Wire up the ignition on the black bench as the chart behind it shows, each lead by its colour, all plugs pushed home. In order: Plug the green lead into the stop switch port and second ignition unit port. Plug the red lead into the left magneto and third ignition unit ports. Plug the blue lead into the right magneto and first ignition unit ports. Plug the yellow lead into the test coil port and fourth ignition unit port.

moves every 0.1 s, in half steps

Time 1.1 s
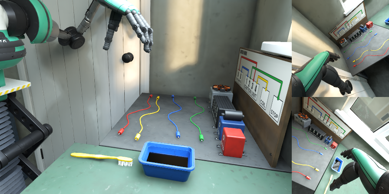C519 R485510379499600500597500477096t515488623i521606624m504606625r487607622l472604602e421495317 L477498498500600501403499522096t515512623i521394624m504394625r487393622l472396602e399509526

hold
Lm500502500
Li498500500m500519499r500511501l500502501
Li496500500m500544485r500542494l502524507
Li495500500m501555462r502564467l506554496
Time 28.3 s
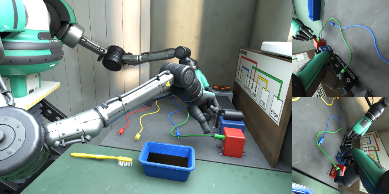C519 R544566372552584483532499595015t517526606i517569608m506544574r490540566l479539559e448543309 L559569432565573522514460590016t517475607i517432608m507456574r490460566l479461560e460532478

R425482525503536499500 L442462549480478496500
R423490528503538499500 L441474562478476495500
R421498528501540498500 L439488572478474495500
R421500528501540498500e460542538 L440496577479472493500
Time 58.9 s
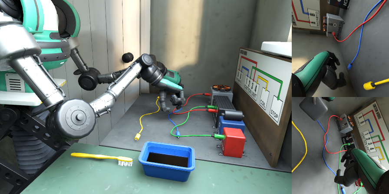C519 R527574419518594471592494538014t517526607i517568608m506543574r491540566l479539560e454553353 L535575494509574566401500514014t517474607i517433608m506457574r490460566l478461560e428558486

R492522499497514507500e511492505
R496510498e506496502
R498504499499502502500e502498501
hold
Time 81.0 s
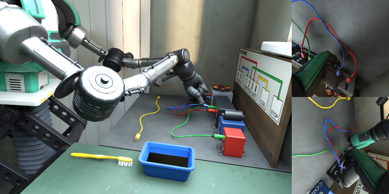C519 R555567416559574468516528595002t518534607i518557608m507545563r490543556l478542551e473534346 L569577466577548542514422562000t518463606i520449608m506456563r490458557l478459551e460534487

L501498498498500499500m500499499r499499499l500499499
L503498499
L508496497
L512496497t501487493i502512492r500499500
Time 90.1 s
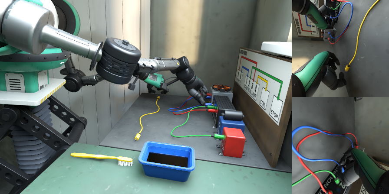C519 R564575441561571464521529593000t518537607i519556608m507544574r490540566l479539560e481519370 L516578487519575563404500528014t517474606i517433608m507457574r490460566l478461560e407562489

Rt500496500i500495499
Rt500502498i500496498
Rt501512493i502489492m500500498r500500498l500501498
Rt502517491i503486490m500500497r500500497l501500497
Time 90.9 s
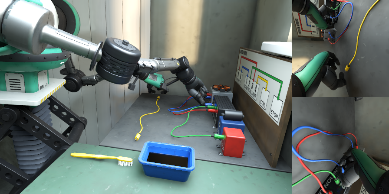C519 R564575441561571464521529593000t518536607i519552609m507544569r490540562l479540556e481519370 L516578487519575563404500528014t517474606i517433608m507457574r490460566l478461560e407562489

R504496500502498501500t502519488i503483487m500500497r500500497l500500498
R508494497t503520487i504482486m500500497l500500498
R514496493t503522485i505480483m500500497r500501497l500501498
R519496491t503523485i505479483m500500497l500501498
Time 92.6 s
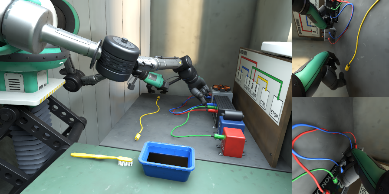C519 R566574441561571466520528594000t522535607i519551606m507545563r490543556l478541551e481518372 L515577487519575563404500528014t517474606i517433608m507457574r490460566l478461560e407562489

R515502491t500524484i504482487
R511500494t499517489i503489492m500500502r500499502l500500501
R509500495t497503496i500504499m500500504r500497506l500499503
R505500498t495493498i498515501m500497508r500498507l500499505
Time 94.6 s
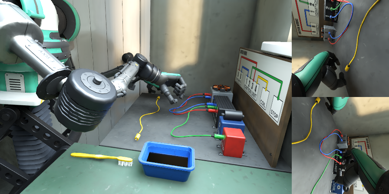C519 R531563420558575469561484577015t517526607i517567608m506543574r490540566l478539559e470533335 L516578487519575563404500528014t517474606i517433608m507457574r490460566l478461560e407562489

R423508431512536497500e460524455
R423510431508536501500
R423512431504538506500
R424514429501540507500
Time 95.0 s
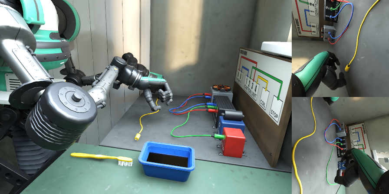C519 R515565406548578461579480558015t517526607i517567608m506543574r490540566l478539559e461538327 L516578487519575563404500528014t517474606i517433608m507457574r490460566l478461560e407562489

R425516431501540509500
R428518433500538511500
R436524441498538514500e475514492
R446528449499536517500e479514498
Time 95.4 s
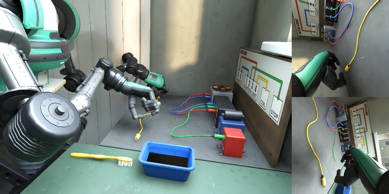C519 R501570392530582451593487535015t517526607i517567608m506543574r490540566l478539559e454541323 L516578487519575563404500528014t517474606i517433608m507457574r490460566l478461560e407562489

R456532460499532519500e481516503
R466534466499530519500e482518506
R477526477499522517500
R485518485500514511500
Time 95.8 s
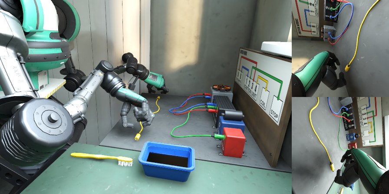C519 R494575386511585448598498518015t517526607i517567608m506543574r490540566l478539559e451544323 L516578487519575563404500528014t517474606i517433608m507457574r490460566l478461560e407562489

hold
R497504497499504502500
hold
hold
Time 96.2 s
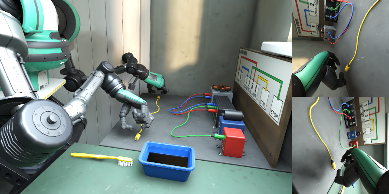C519 R493576385509585448599499516015t517526607i517567608m506543574r490540566l478539559e450545323 L516578487519575563404500528014t517474606i517433608m507457574r490460566l478461560e407562489

R503510503500502500500 L502510501
R505522504500504500500 L504522502
R506534502500504500500 L506532502
R504536502498504499500 L506534500
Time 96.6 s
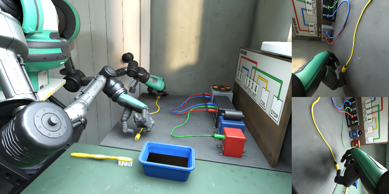C519 R494582386507585447599500513015t517526607i517567608m506543574r490540566l478539559e449546325 L517582487518575563404500528014t517474606i517433608m507457574r490460566l478461560e407562489

R502530501 L503528499
R499520502 L500520500
R500510500
hold
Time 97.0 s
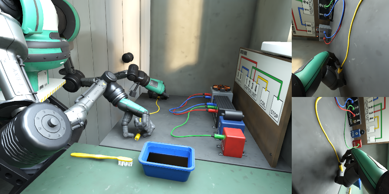C519 R494585386508584447599499512015t516526607i517567607m506543574r490540566l478539559e449547325 L517586487519575563404500528014t517474606i517432608m507457574r490460566l478461560e406562489

Rt501500500 L500502500
hold
Rt501503500i500498500 Lt500498500i500503500
Rt501505500i500495500 Lt501496500i501505500
hold
Lt501497500i501505500
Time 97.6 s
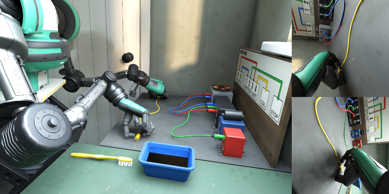C519 R494585386508584447599499512009t517530606i518564607m506543574r490540566l478539559e449547325 L517586487519575563404500528009t517470606i518436608m507457574r490460566l478461560e406562489

Ri501496500 Lt500498500i500505500
Rt501502500i501496500 Lt500498500i500505500
Ri501496500 Lt500498500i501505500
Rt500503500i500496501 Lt500497500i501505500
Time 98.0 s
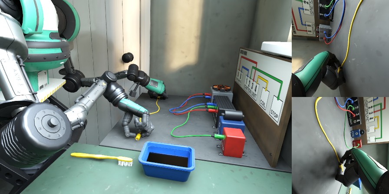C519 R494585386508584447599499512005t517532606i518561607m506543574r490540566l478539559e449547325 L517586487519575563404500528004t517468606i518441608m507457574r490460566l478461560e406562489

Rt500503500i500496501 Lt500497500i500505500
Ri500496501 Lt500501500i500501500
Rt501501499i500498499 Lt501495497i501505497m500500498r500500499l500500499
Rt502508496i502492496m500500497r500501498l501500498 Lt502488494i503511493m500500497r500500497l501500497
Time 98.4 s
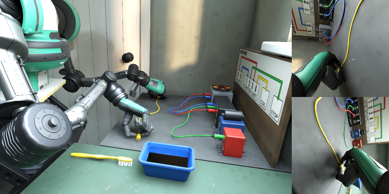C519 R494585386508584447599499512003t517534606i518559607m506543574r490540566l478539559e449547325 L517586487519575563404500528002t518467606i519443607m507457573r490460566l478461559e406562489

Rt503514492i503487492r500500497 Lt502483491i503515490m500500497
Rt503515491i503486492m500500497l501501497 Lm500500497r500500497
Rt502516491i501485492m500500497r500500497 Lt502484491i500516490m500500497r500500497l501500498
Rm500500497r500500497l501500498 Lm500500497l501500498
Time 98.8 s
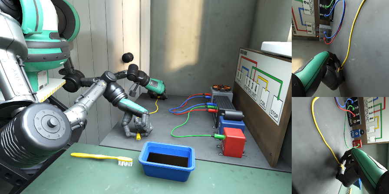C519 R494585386508584447599499512001t517534606i520558606m506543570r490540562l479540556e449547325 L517586487519576563404500528001t518466606i519443607m507457569r490460562l479461556e406562489

Rm500500497l500500498 Lm500500497r500500497l500500498
Rm500500497r500500497l500500498 Lt502483490m500500497r500500497l500500498
hold
Rm500500497r500501497l500501498 Lm500500497r500499497l500499498
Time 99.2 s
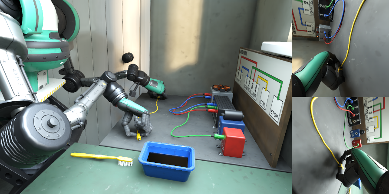C519 R494584386508584447599498512001t517535606i521558607m506544567r490540559l479540554e449547325 L517586487519576563404500528001t517466606i519442608m507457566r490460559l479461554e406562489

R497502501 L501498503
R499496502500496504500t503517490m500500497r500501498l500501498 L502494501499502502500
R503486499499494508500 L504482495501508503500t502485491i503515491m500499498r500499499l500499499
R508474497497490512500t503515491i500487492m500501498r500501498 L508470486503514503500t502489494i502511494r500499499l500499498
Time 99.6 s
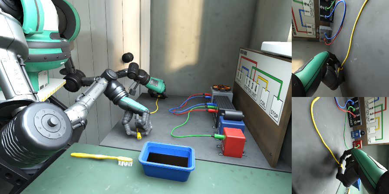C519 R494583386506585447599502515001t517535606i521558607m506544563r490541557l478541552e449547325 L517584487520575563405499532001t517466606i519443608m507456563r490459557l478459552e407562489

R516462494495484517500t503510494i499491495l500501499 L513460473507522505500t501493496i501508496
R525454491493478521500t503507497i499494497m500501499r500501499 L519456460508528508500m500499499r499499499l500499499
R531452489492476525500i499494497r500501499e533468488 L525454450508532508500r499498499
R533452488492474525500t502507496r500502499 L530454445508534508500
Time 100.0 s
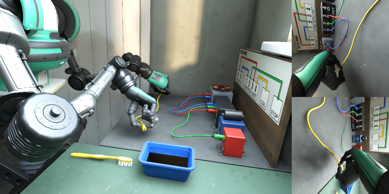C519 R499574384502582443594518530002t518534606i519558607m506545562r490542556l478542551e454542323 L522575478529573562413492549002t518466606i518443608m507455562r490457556l478458550e413560492

R536456487492474525500 L531462441509536510500t501492496i502509496
R536462487493472523500 L532470440509536510500t501490494i502510494
R539474484492470518500t501510495i501493496 L532482435508536508500t501488493i502512493
R542484483494468515500t501511494i502491495 L533492432508538508500t502486492i503513491
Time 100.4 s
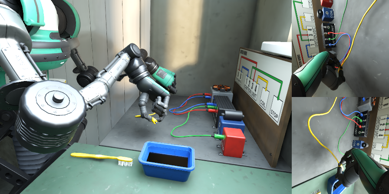C519 R507567381503579439582533546002t518534606i518558607m506545562r490544555l478542551e459536321 L529570465539571558429483569002t518466606i518443608m507455562r490457556l478458550e425558492

R545492482495466513500t501513493i502490494 L534498430508538508500t502484491i503515490
R543496481493466512500t502515492i503488493 L536498430508538508500t502483490i504516489
R543498479494466510500t502516491i503486492 L534498430508538506500
R543498479497466507500t502517490i502486491 L534498430507538505500
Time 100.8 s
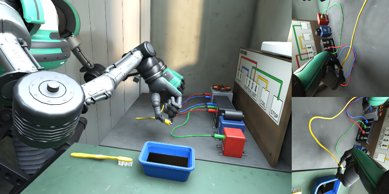C519 R516566377512576437566542563002t518534606i519558607m506545562r490544555l478542551e460531318 L536570450550570551451475583002t518466606i518443608m507455562r490457556l478458550e435554489

R543498479503466503500t502518489i502484490 L534500430506538507500
R541502480509466499500 L536500430504538506500
R540504478515466495500 L534502430504538506500
R538504477518466493500 L534504430504538506500e554464486
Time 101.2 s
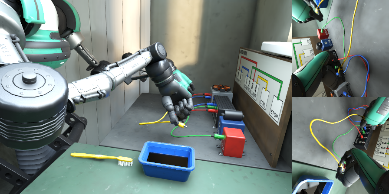C519 R526566373528580446549536579002t518535606i519558607m506545562r490544555l478542551e457527311 L544570436559571539476469592002t518466606i518443608m507455562r490457556l478458550e445549484

R538504477519468491500 L534504430504538506500e561450495
R540504478519468491500 L535504432504538506500e558448490
R542504478521468491500 L537508438504538506500
R542504478523470492500 L537514442504538506500
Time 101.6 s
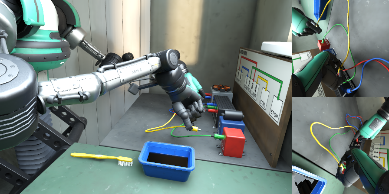C519 R534567369543583465531522592002t518535606i519558607m506545562r490544555l478542551e452523304 L552572422564572526502465594002t518466606i518443608m507455562r490457556l478458550e457540481

R540502478524474495500 L535522452502536505500
R538500481523476497500 L533526464502534505500
R529500488519482497500 L525522478500526504500
R518500493512488497500 L516514487499516502500
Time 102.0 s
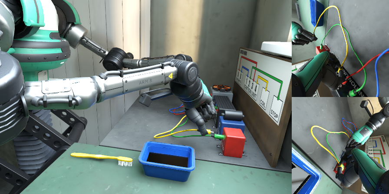C519 R542567366549585484518508598002t518535606i519558607m506545562r490544555l478542551e449521301 L558577415565574514523464590002t518466606i518443608m507455562r490457556l478458550e464533472

R508500497t502516491i503485492 L507506494499508502500t501485491i503515491
Rt502512494i502489495 Lt500489494i502511494
Rt501509495i501492496 L500500500500500500500t500493496i502508496
Rt501509495
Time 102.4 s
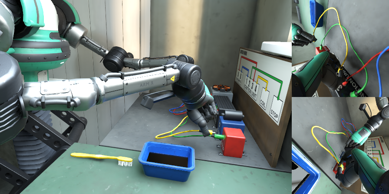C519 R543567366550585485517507598002t518534607i518558608m506545562r490544555l478542551e449521301 L558577414565575512525464590002t518466606i519443608m507455562r490457556l478458550e464532470

hold
hold
hold
L500498500499500497500
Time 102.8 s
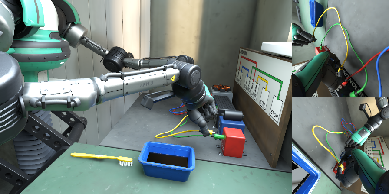C519 R543567366550585485517507598002t518534607i518558608m506545562r490544555l478542551e449521301 L558577414565575512524464590002t517466606i520443608m507455562r490457556l478458550e464532470

L503496497499500493500
L508496497
L512496497500498496500
L514496497
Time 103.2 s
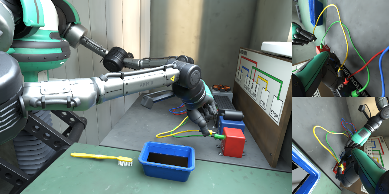C519 R543567366550585485517507598002t518534607i518558608m506545562r490544555l478542551e449521301 L560577413568572512522464590002t517466606i520443608m507455562r490457556l478458550e464532470

L514498497
L514498497t501492496i501509495
L513498499t501490495i501511493
L509500499t501489494i501512492
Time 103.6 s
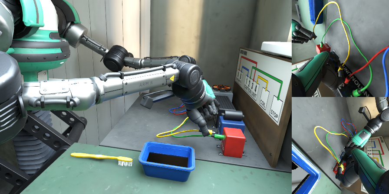C519 R542567366550585485517507598002t518534607i518558608m506545562r490544555l478542551e449521301 L562577413568572512522464590002t518466606i519443608m507455562r490457556l478458550e465530468

Lt501487493i501514491
Lt501485492i502515490
Lt501484491i502517489
Lt501487494i501514491
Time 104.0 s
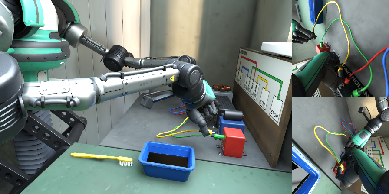C519 R542567366550585485517507598002t518534607i518558608m506545562r490544555l478542551e449521301 L562577413568572512522464590002t518466606i519443608m507455562r490457556l478458550e466530468

L502500501t501496498i501505497
L502500501t501500500i502500500
L497500501t500502500i502499500
L491502501t500503501i501498500
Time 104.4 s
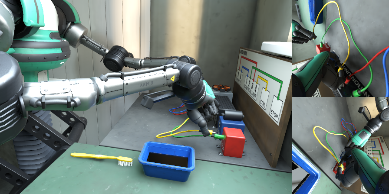C519 R543567366550585485517507598002t518534607i518558608m506545562r490544555l478542551e449521301 L562577413568572512522464590004t519467606i520441609m507455562r490457556l478458550e465530468

L483502504501498498500t500503501i501498500
L478502506t500502500i501498500
L476502505499498497500t500500499i500497500m500500501r500501501l500500501
L481502505t499499499i498498499m500501505r500501502l500501501
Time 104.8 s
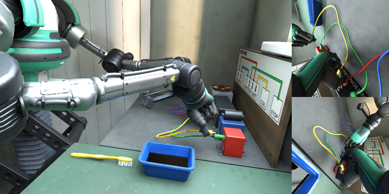C519 R543567366550585485517507598002t518534607i518558608m506545562r490544555l478542551e449521301 L558577414569571513520463591007t519469606i521439608m507455563r490457556l478458551e463534472

L488502503500498500500t499499500m500501506r500502506l501502505
Lm500500506r500501504l501502506
Li499500500m500500506r500502506l501501504
Li499500500m500500505r500501505
